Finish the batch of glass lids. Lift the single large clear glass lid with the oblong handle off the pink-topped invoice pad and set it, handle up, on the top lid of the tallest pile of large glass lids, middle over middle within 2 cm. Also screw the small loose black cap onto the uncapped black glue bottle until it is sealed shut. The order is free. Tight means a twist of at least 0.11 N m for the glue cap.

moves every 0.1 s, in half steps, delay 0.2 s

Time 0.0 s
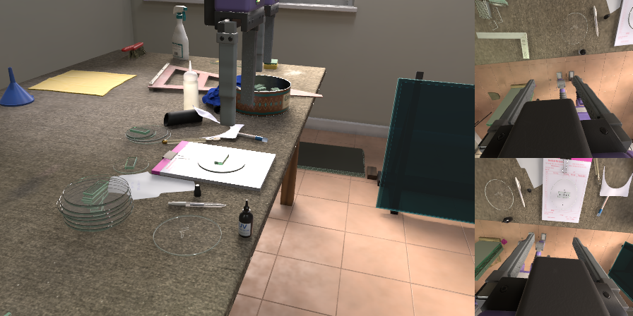C525 R513549475500600500528500596080e610489437 L499543381500600500528500596080e597484347

hold
R498504500
R496508503500500502500
R491522508502500508500
R484540511504500511500
R477562517505500517500
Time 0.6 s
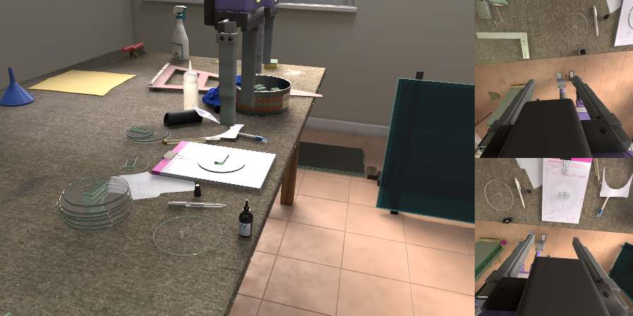C525 R512552476498600500528500596080e610489437 L499543381500600500528500596080e597484347

R470578522507500523500
R467586527507500525500
R465590527507500527500
R465592527507500527500
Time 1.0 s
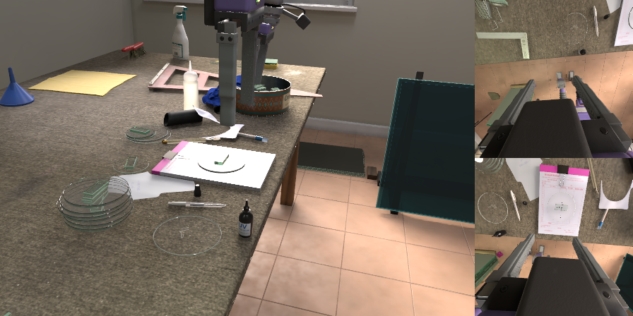C525 R507565480485599504528500596080e611488437 L499543381500600500528500596080e597484347

R464590525509500527500
R464588525509500527500
R467586527507500525500
R470578524507500523500
